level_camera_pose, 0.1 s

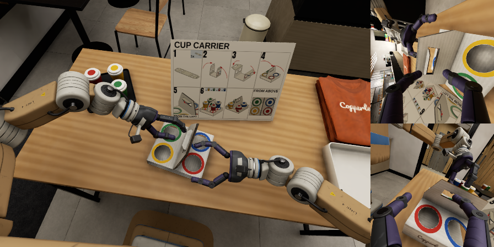R 55 569 185, -98 14 14, 8 -34 94, 86, tips 0 -52 146, 0 50 146. L -10 546 273, 81 57 -13, -58 81 -5, 43, tips 0 30 146, 0 -29 147. Base. Camera 678, 3 87 49, 100 -3 0
R514642296402514514508466594086t500500500i500500500 L498637318581557487442581495043t500500500i500500500 B500500500

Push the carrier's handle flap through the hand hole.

L496638319586549486449585485051t500505500i500495500
